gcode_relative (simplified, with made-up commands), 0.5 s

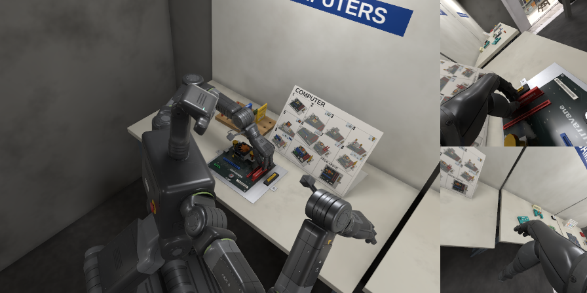R 340 -444 334, 0 0 -100, 100 0 0, 96, tips 15 -12 123, 21 106 124, 4 106 125, -13 107 122, -28 104 102. L 410 82 51, 7 -14 -99, -41 90 -16, 0, tips 15 -40 124, 23 -54 125, 6 -54 125, -10 -43 56, -22 -42 51. Base. Camera -128 -767 1110, 27 67 -69, 93 -37 1

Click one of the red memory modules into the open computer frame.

T1 G91 G1 X-0.7 Y-0.1 Z0.2
T2 G91 G1 X-0.9 Y1.3 Z-6.6
